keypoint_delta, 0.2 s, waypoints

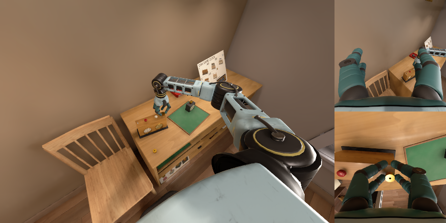R -33 541 482, 1 100 0, 88 0 48, 5, tips 18 -12 130, 19 9 129, -19 17 131, -19 -19 131. L -375 111 132, 7 14 99, 100 1 -7, 112, tips 19 66 131, 19 -66 131, -19 -66 131, -19 66 131. Base. Head -33 48. Camera 672, 0 75 66, 100 0 0

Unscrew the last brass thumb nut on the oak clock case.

R494500493511499494486499505t500505498i500493497m500486495r500514495 L500500500 B500500500
